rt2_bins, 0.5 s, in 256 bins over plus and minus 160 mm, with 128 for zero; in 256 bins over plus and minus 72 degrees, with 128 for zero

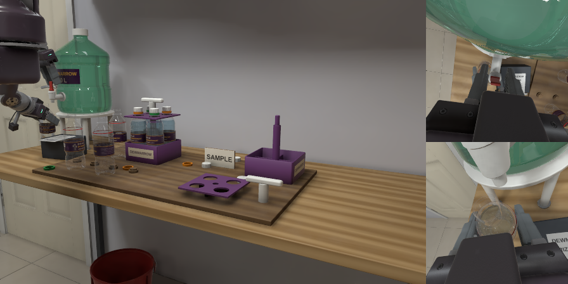R 620 157 128, 86 1 -51, -7 -99 -13, 58. L 634 130 281, 35 -11 -93, -29 -96 0, 30. Base. Camera -576 -764 315, 96 20 -20, 20 -98 0

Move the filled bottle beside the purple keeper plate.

0 84 108 184 127 130 117 104 123 129 128 128 128 128 174 128 128 128
